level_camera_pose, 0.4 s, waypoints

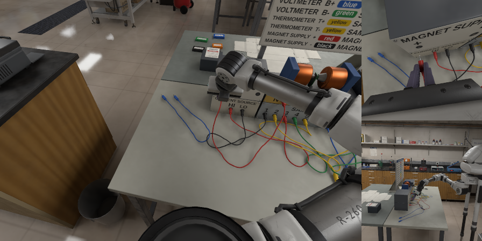R 157 450 516, 11 87 49, 98 -1 -21, 11. Base. Head 12 49. Camera 594, 0 75 66, 100 0 0
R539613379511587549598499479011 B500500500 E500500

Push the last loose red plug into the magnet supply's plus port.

R541612381511587549598499479000 E501499
